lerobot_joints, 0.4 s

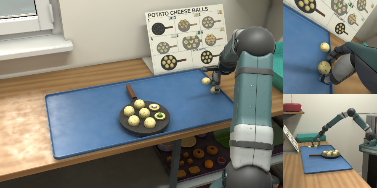R joints 64 35 94 14 0, 356 -566 30, 0 0 -100, 44 -90 0, 50, tips 15 14 125, 24 79 125, 6 79 125. Torso joints 489. Base. Camera -2 562 775, 46 -68 -57, -83 -56 1
{"j1.pos": 63.7, "j2.pos": 34.8, "j3.pos": 93.8, "j4.pos": 14.3, "j5.pos": -0.1, "grip.pos": 52, "thumb_x.pos": 15.2, "thumb_y.pos": 14.3, "thumb_z.pos": 124.6, "index_x.pos": 23.7, "index_y.pos": 79.0, "index_z.pos": 125.2, "middle_x.pos": 6.1, "middle_y.pos": 79.5, "middle_z.pos": 125.0, "t1.pos": 489.4, "forward.pos": 0.0, "left.pos": 0.0, "turn_left.pos": 0.0}

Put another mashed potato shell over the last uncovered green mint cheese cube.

{"j1.pos": 63.8, "j2.pos": 32.6, "j3.pos": 97.7, "j4.pos": 12.7, "j5.pos": -0.1, "grip.pos": 52, "thumb_x.pos": 15.3, "thumb_y.pos": 13.9, "thumb_z.pos": 124.7, "index_x.pos": 23.6, "index_y.pos": 79.2, "index_z.pos": 125.2, "middle_x.pos": 6.0, "middle_y.pos": 79.6, "middle_z.pos": 125.0, "t1.pos": 489.4, "forward.pos": 0.0, "left.pos": 0.0, "turn_left.pos": 0.0}
